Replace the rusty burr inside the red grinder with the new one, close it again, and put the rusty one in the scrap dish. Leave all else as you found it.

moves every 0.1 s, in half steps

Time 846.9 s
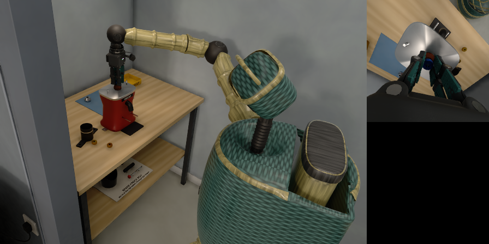C535 R437686591500600500485500401021e554647611

R500500497500454500500
hold
hold
hold
R500498500500530500500e497504500
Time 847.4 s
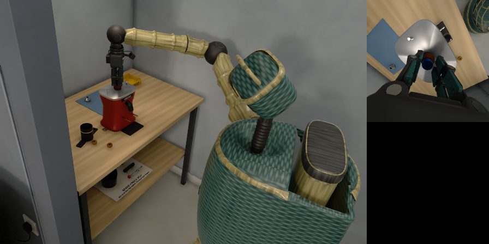C535 R437686591500600500505500400031e554647611

R500498500500574500500
R500498497500600500500
R500498497500604500500
R500500497501604498500
R500500500501606498500
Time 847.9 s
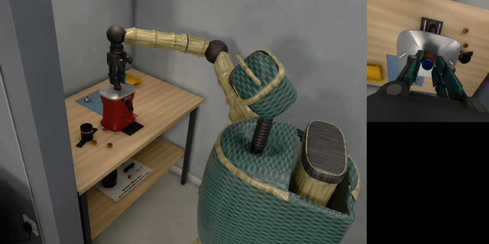C535 R437686591500600500429500429031e554645610

R500498500500606500500
R501498498500606500500e504492498
R501498498500604500500
R498500499500604500500
R498498499502606501500
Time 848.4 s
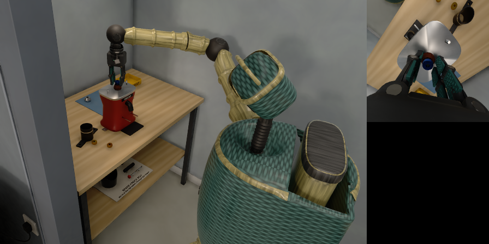C535 R437686591500600500400500510031e554641609

R501498498502606501500
R501498498500606500500
R501500498500604500500e502490497
R500498500500604500500
R500498500500606500500
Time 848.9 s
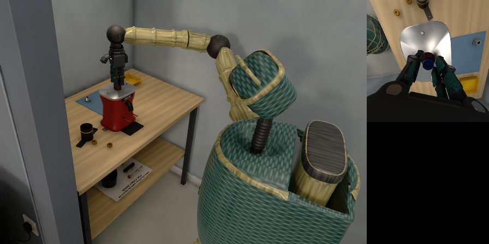C535 R437686591500600500461500592031e555637608

R500498497500606500500
R500498497500606500500
R501500498500606500500
R501500498500604500500e502486494
R500498497500604500500
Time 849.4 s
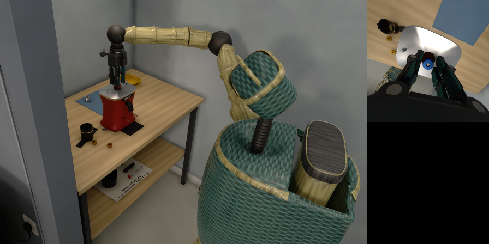C535 R437686591500600499555501583031e556632606

R500500500501606498500
R500498500501606498500
R500498497502592501500
R500498497502572501483e501490496
R500498500500544500500
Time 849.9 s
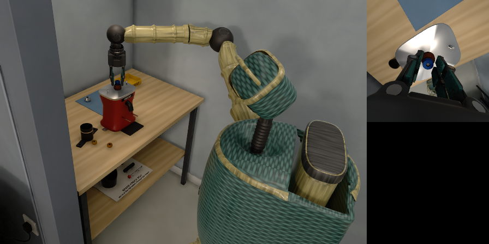C535 R437686591500600500599500517031e556627603

R500500500500518500500
hold
hold
hold
R500500500500456500504
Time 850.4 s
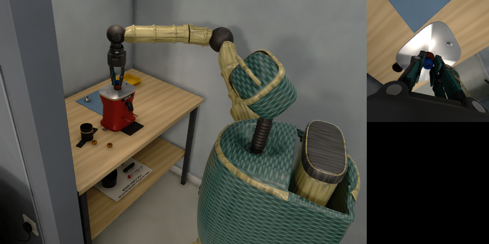C535 R437685591500600500600500507021e556627603

R500500500500414500500
R500500500500396500500
R500500500500394500500
R498500499500394500500
R498500499500394500500
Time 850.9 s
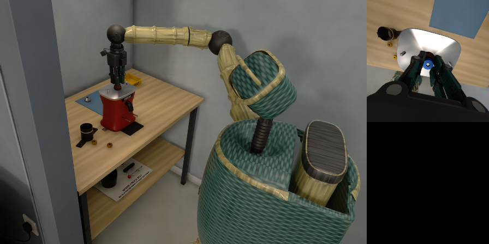C535 R437685591500600500560500580021e556632605

R498500499500394500500
R498500499500394500500e496524509
R500500497500394500500
R500500497500396500500
R500500497500396500500
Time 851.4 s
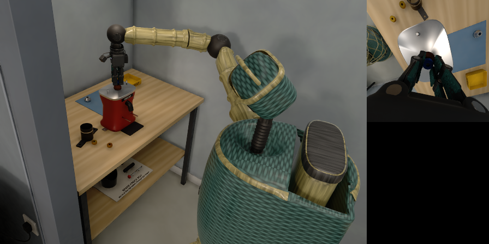C535 R437685591500600500467500594021e556637607

R500500497500394500500
R500500497500394500500
R500500497500394500500
R500500497500394500500e495520506
R501500496500394500500
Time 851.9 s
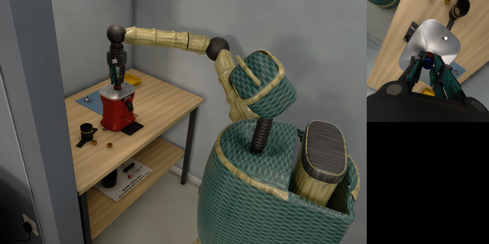C535 R437685592500600500403500525021e555641609

R501500496500394500500
R501500496500394500500
R501500496500394500500
R501500496500394500500
R501500496500394500500e494518505
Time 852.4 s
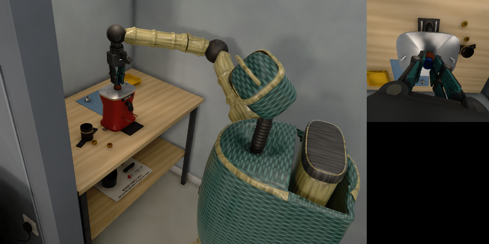C535 R436685592500600500432500426021e554644610

R501500496500396500500
R501500496500398500500
R502500497500412500500
R502500497501434498510
R502500497501464498500
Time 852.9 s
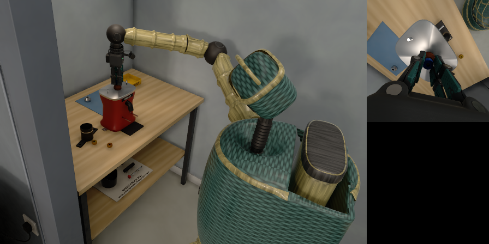C535 R436685591500600500503500400026e553648611

R502500497500486500500
hold
R498498499500506500500
R498498499500540500500
R500498497500580500500
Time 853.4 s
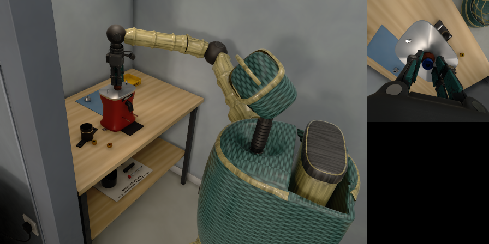C535 R437685591500600500485500401031e554647611

R500498497500600500500e500494497
R500500497500606500500
R500502500500606500500
R500498500500604500500
R501496498500604500500
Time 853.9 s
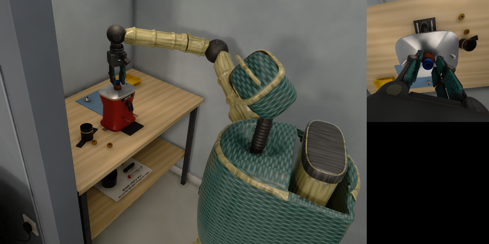C535 R437685591500600500410500456031e554644610

R500498497500606500500
R500500497500606500500
R500498500500606500500e500490497
R500500500500606500500
R500500500500606500500
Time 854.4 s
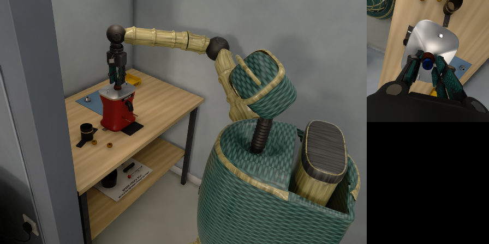C535 R436685591500600500414500551031e555641609

R501498498500604500500
R501498498500604500500
R501498498500606500500
R500498497500606500500e501488496
R500500497501604498500
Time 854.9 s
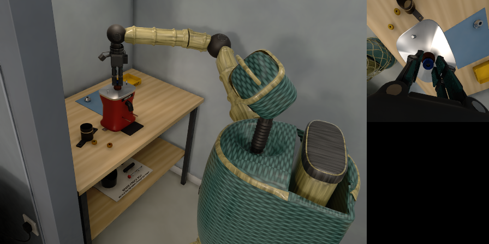C535 R437685591500600500494500600031e556636607

R498500499501604498500
R500498500502606501500
R501498498502606501500
R501498498500606500500
R500500497500604500500e500484493
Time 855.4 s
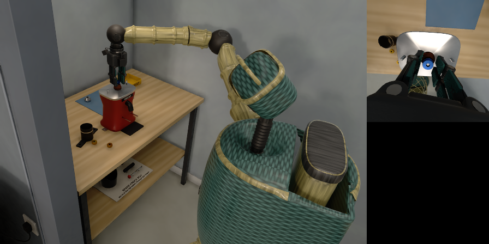C535 R437685591500600500573500568031e556631605

R498498499500604500500
R501498498500588500500
R501498498500568500483
R500498500500540500500
R500500500
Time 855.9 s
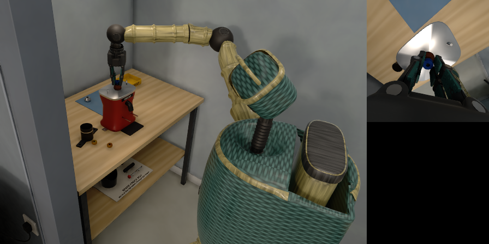C535 R437685591500600500600500504022e556627603

hold
hold
hold
R501500498500456500504
R501500498500414500500
R501500498500396500500
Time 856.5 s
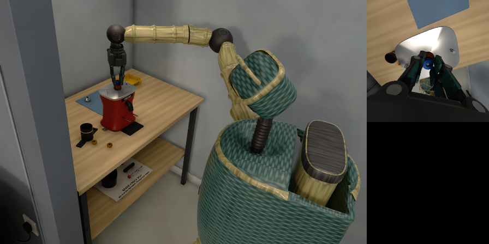C535 R437685591500600500594500533021e556629604

R500500497500394500500e497526510
R500500497500394500500
R500500497500394500500
R500500497500394500500
R500500497500394500500
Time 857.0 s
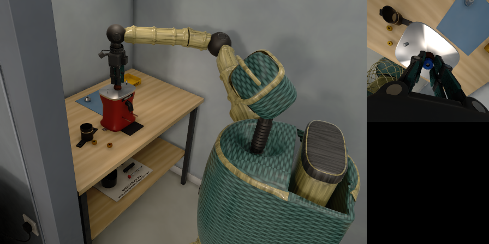C535 R437685591500600500515500599021e556634606

R500500497500394500500
R500500497500394500500
R500500497500394500500e497524510
R500500497500394500500
R500500497500394500500
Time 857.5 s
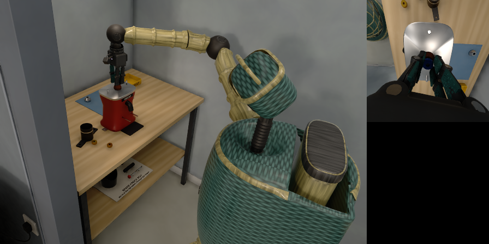C535 R437685592500600500433500574021e555639608

R500500497498396499500
R500500497498396499500
R501500496500394500500
R501500496500394500500
R501500496498394499500
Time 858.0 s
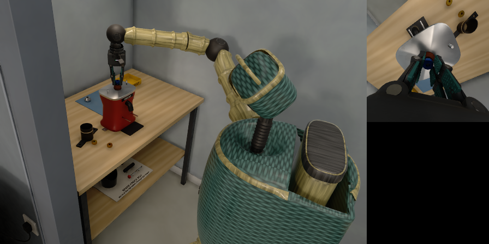C535 R436685592500600501403500477021e554642609

R501500496498394499500e496520505
R501500496498394499500
R501500496498394499500
R501500496500396500500
R501500496500398500500
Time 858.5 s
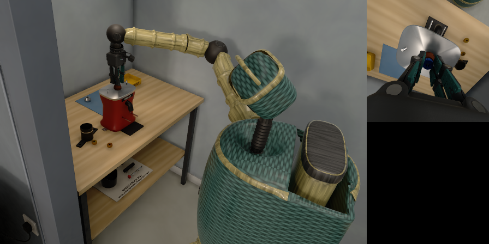C535 R436685591500600500465500406021e554646610

R502500497498412499500
R501500498498434499510
R501500498500464500500
R500498497500488500500
R500498497
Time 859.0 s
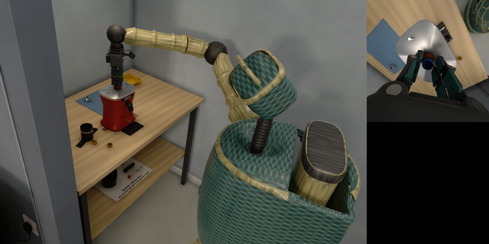C535 R437685591500600500505500400032e554647611

R500498497500504500500
R501498498500540500500e497502500
R501498498500580500500
R500500500500602500500
R500500497500606500500
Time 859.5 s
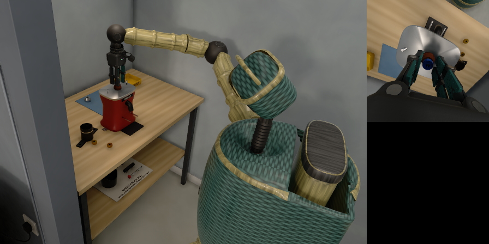C535 R437685591500600500457500410032e554647610

R500498497500606500500
R500498500501606498500
R500498500500606500500
R500500497500606500500e501494498
R501500498500606500500
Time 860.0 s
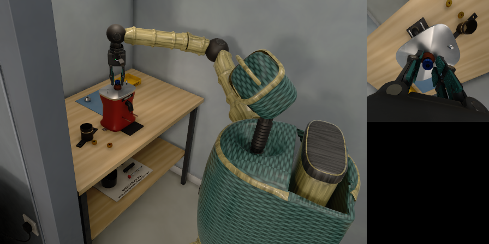C535 R437685591500600500400500496032e554643609

R500500500500606500500
R500498500500606500500
R501498498500606500500
R500498497500606500500
R500498497500606500500
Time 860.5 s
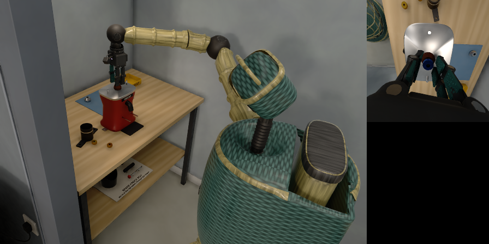C535 R437685591500600499441500581032e555639608

R500498500501606498500e501488496
R501498498501606498500
R501500498500606500500
R500500497502606501500
R498498499502606501500
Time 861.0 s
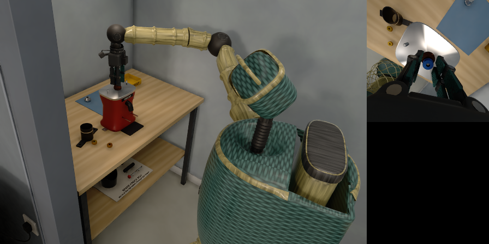C535 R437685591500600500535500594032e556634606

R498498499500606500500
R500498500500606500500
R501500498500606500500e500484493
R501498498500604500500
R500498497500590500500
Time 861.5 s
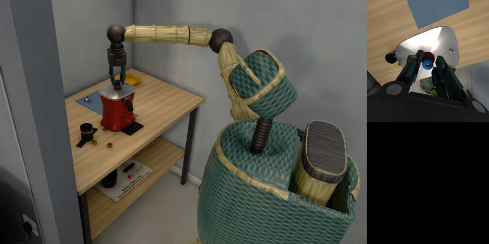C535 R437685591500600500595500533032e556629604

R500498497501568498483
R501498498501540498500
R500500500
hold
hold
hold
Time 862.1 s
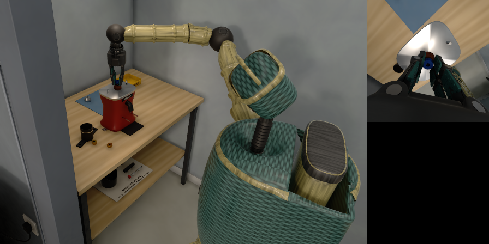C535 R437685591500600500600500500021e556626603

R501500498500456500504
R501500498500412500500
R500500500500396500500e501528513
R498498499500394500500
R498498499500394500500
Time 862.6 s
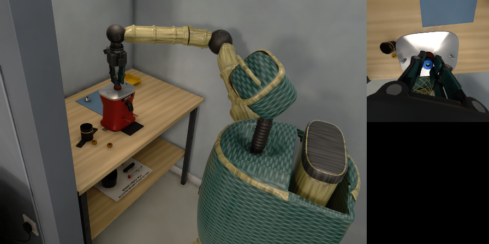C535 R437685591500600500576500565021e556631605

R500498497499394502500
R500500497499394502500
R500498497500394500500
R500498497498394499500
R500498497498394499500e496524509
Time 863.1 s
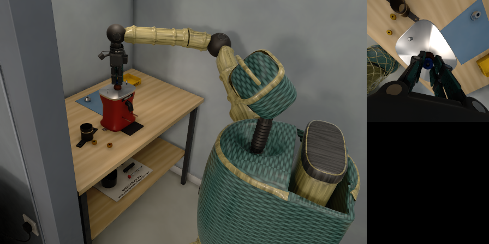C535 R437685591500600500489500599021e555636607

R500498497500392500500
R500498497500392500500
R500498497498394499500
R500498497498394499500
R500498497498394499500
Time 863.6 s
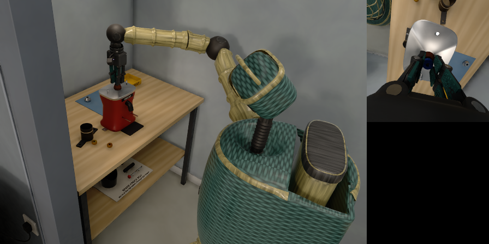C535 R437685592500600500415500553021e555640609

R501498496498394499500
R501498496500394500500
R501498496498394499500e498520506
R501498496498394499500
R501498496498394499500
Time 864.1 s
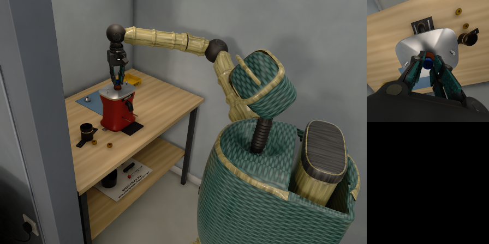C535 R436685591500600500413500450021e554644610

R500498497500394500500
R500498497500394500500
R501494498500396500500
R501492498500412500500
R500490497500434500500
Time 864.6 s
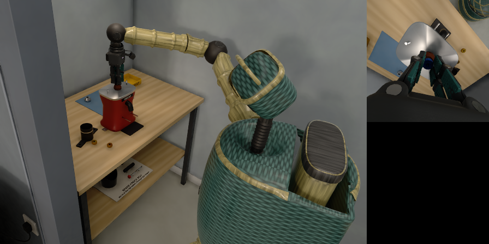C535 R437684591500600500488500401021e554647610

R500492497500464500500e496510502
R501496498500488500500e499506502
hold
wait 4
R501496496
hold
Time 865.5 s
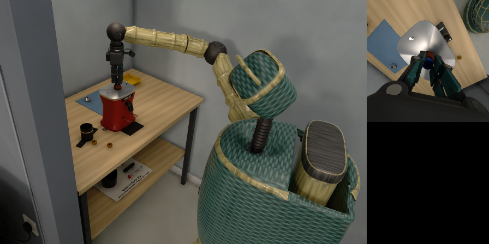C535 R437683591500600500504500400021e553647611

hold
R498472496500512500500
R490448493498528499500
R460456476500556500500
R427486462501584498500
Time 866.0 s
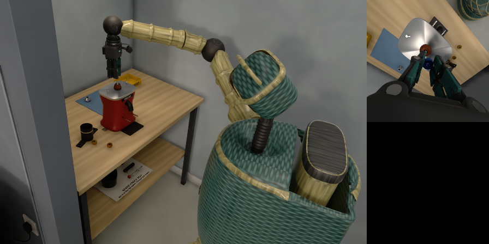C535 R431675588500600500474500403021e549643608

R409518456501598498500
R407540455502602501500
R413554457502602501500e423502464
R415564458500602503500
R418572460500604503500
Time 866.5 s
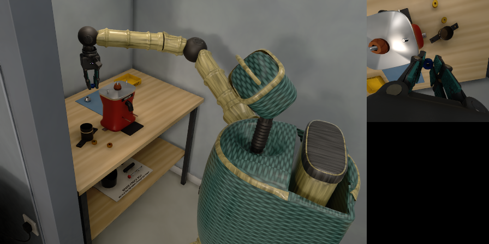C535 R407688577501600500406501465021e527640597

R424578462502604501500
R431582465502602501500
R439592468502602501500
R447598474500602503500
R456604478500602503500
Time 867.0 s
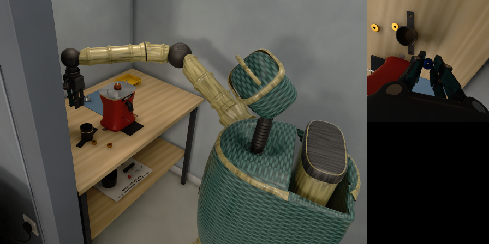C535 R390711569501600500417501556021e509645587

R466606483500602503500
R475608487502602501500
R481604491502596501500
R491590496500580503500
R497568498499560502500
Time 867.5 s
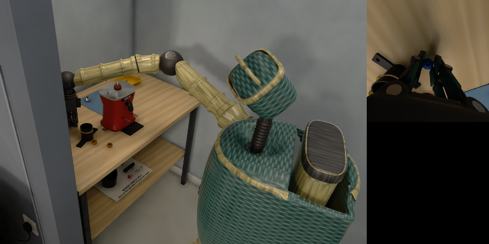C535 R384736566500600500481500598021e501653583

R501544498500538500500
R501528498500522500500
R501514498
hold
R500504500500500500500
hold
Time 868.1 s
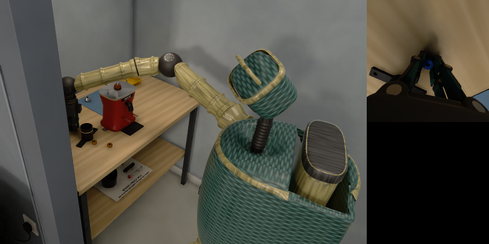C535 R384743566500600500501500600021e499655582

R500504500500500500514
hold
hold
hold
R501494498
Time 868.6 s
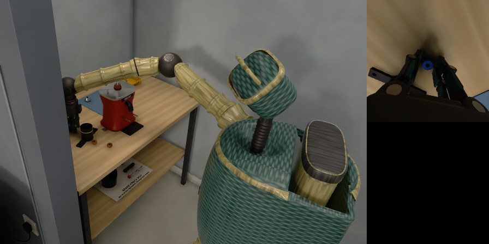C535 R384743566500600500501500600036e499656582

R500470500503502502500
R500440500504504505500
R503406500508510513500
R506386502512516521500
R513376507514518525500
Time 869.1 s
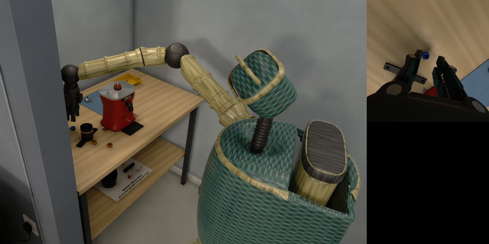C535 R385722567488599507510494599036e506644584

R520374510514520528520
R532374511514520528500
R544378515512520528500e587432523
R559388521510520530500e601444531
R573400528510520530500e613452535
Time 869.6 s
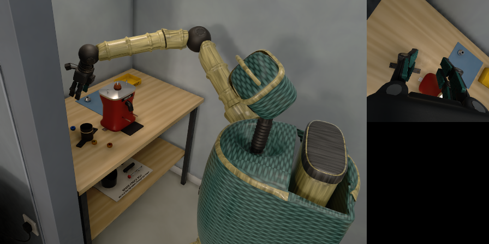C535 R395693570467592522529488595056e528625590

R590416533509518531500e625464542
R603434535508518530500e634482548
R612456537508518530500e638504551
R617474540508518530500
R611488538506514529500
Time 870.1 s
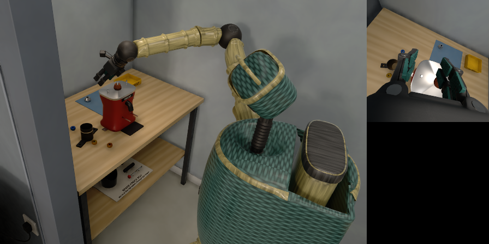C535 R426677581445575537549494587056e565622603

R602498537504512528500
R582504530504512522500
R562504523503510517500
R533502512
hold
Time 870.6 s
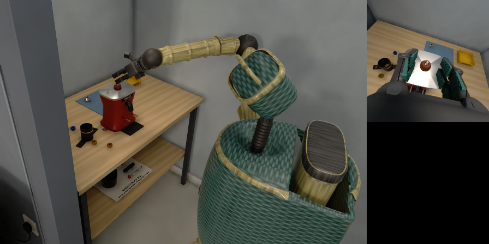C535 R443677587436564543556500583056e589635611

hold
R498500499500500500500
hold
R500500500
R487512508
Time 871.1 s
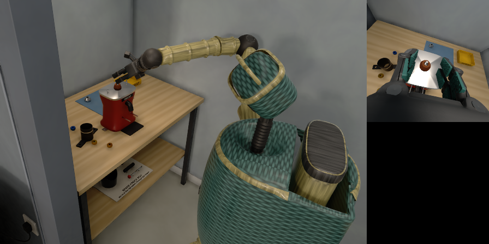C535 R442677587436564543556500583056e589635611

R471524519
R467534525
R471538523
R482534511
R493526503
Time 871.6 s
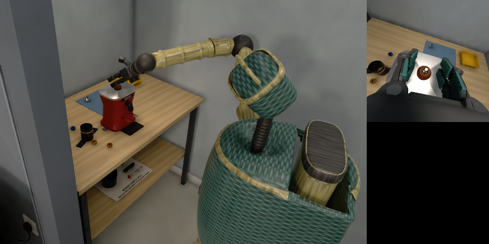C535 R436686592436564543556500583056e584636611

R498516499
R500510500500500500471
hold
hold
hold
